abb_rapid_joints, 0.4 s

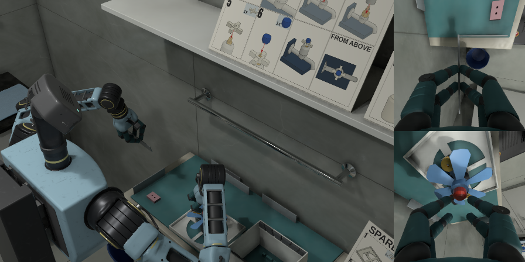R joints 24 42 -26 125 -118 93 76, 430 -138 116, 19 38 -90, -89 45 0, 28, tips 18 -22 131, 19 22 131, -19 21 131, -19 -21 131. L joints 55 63 -49 129 67 -96 56, 447 234 180, 33 -1 -94, -94 1 -33, 0, tips 19 6 131, 19 -8 130, -19 -7 131, -19 6 131. Torso joints 683. Camera -334 -983 1264, 53 60 -60, 72 -69 -5
T_ROB_R: MoveAbsJ [24.2,41.7,-26.1,124.6,-118.1,93.3,75.9], vmax, fine, tool0;
T_ROB_R: g_MoveTo 27.7;
T_ROB_R: Set_thumb [18.3,-22.0,131.0];
T_ROB_R: Set_index [18.6,21.9,131.0];
T_ROB_R: Set_middle [-18.6,21.3,130.8];
T_ROB_R: Set_ring [-18.6,-21.0,130.8];
T_ROB_L: MoveAbsJ [55.5,63.4,-49.1,128.8,67.5,-95.5,55.5], vmax, fine, tool0;
T_ROB_L: g_MoveTo 0.0;
T_ROB_L: Set_thumb [18.5,5.8,130.5];
T_ROB_L: Set_index [18.6,-7.6,130.3];
T_ROB_L: Set_middle [-18.6,-6.6,130.7];
T_ROB_L: Set_ring [-18.6,6.5,130.6];
Set_torso [683.1];

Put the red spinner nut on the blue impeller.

T_ROB_R: MoveAbsJ [32.5,45.1,-35.5,125.6,-115.7,95.2,39.9], vmax, fine, tool0;
T_ROB_R: g_MoveTo 15.7;
T_ROB_R: Set_thumb [18.3,-16.5,131.2];
T_ROB_R: Set_index [18.6,16.9,131.0];
T_ROB_R: Set_middle [-18.6,16.4,130.9];
T_ROB_R: Set_ring [-18.6,-16.0,130.9];
T_ROB_L: MoveAbsJ [55.5,63.5,-49.1,128.9,67.5,-95.5,55.5], vmax, fine, tool0;
T_ROB_L: Set_thumb [18.5,-6.3,124.5];
T_ROB_L: Set_index [18.6,13.9,118.0];
T_ROB_L: Set_middle [-18.6,15.7,117.5];
T_ROB_L: Set_ring [-18.6,-15.8,117.4];
